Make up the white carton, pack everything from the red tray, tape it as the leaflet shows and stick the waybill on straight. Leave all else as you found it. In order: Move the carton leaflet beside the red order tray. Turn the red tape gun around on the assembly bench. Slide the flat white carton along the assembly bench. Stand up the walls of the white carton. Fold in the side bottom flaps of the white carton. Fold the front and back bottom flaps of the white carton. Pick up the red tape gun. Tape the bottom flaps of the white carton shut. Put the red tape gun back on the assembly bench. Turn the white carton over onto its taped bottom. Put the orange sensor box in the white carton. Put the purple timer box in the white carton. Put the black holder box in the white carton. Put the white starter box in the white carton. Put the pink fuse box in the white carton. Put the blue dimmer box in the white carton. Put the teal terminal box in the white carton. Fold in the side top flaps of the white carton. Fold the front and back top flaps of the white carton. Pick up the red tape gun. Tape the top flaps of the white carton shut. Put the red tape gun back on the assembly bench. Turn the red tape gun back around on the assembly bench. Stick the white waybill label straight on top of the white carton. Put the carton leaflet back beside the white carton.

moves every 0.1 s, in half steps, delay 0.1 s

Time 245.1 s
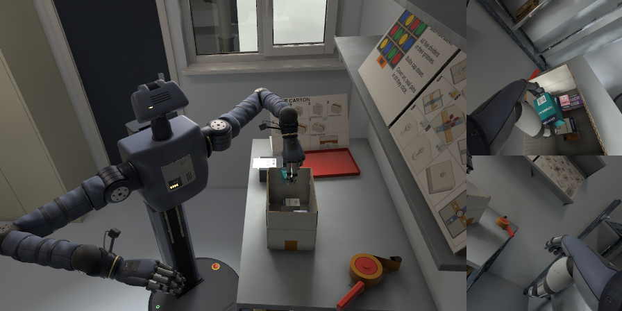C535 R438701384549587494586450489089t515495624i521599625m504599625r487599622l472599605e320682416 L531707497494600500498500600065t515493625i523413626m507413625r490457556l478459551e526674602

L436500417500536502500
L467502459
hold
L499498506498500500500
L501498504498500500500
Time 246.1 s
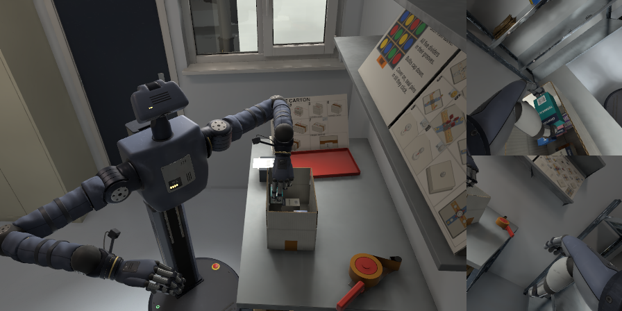C535 R438701384550587494586450489089t515495624i521599625m504599625r487599622l472599605e320682416 L524723489493600501510500599065t515493625i523413626m507413625r490457556l478459551e535677592

L496614501500500500500
L494612499
L494598499
L496574501
L498552502
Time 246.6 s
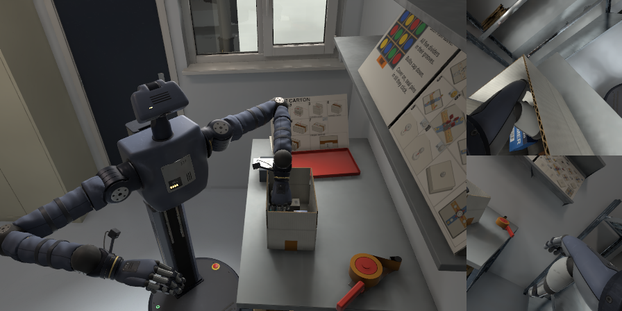C535 R439701384549587494586450489089t515495624i521599625m504599625r487599622l472599605e320682416 L523748489493600501510500599065t515493625i523413626m507413625r490457556l478459551e537679589

L498536500
L500522500t500479498i500510500m499511499
L500510500
hold
L500502502
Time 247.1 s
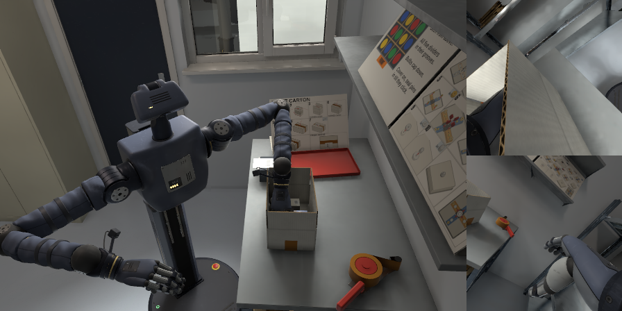C535 R438701384550587494586450489089t515495624i521599625m504599625r487599622l472599605e320682416 L523752489493600501510500599065t515493624i524413626m506413625r490457556l478459551e538680588

hold
Lt500489500i500505500m500506500
L500500500t500501500i500501500m500501500
L500498500t500502500i500499500m500499500
Lt500502500i500497500m500497500
L502484502t500503500i500496500m500496500
L503458504t500507500i500492500m500492500r500501502l500501501
L509430511r501503503l501502505
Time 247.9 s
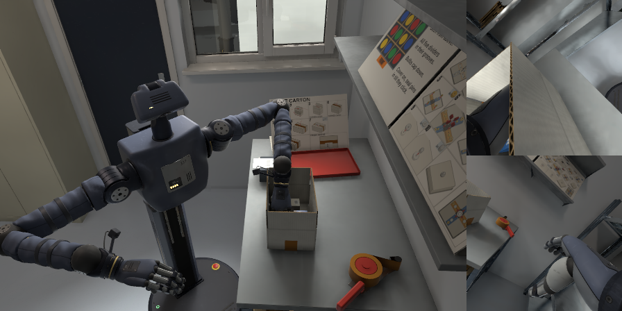C535 R439701384549587494586450489089t515495624i521599625m504599625r487599622l472599605e320682416 L523748490493600501510500599075t514498625i524408626m506408626r490457556l478459551e537679590

L517404522r500501505l500501504
L521386527r500501503l500501503e467484536
L514378520r500499505l500500502e474494527
L507378509r500501505
L502378502r500501505l501500502
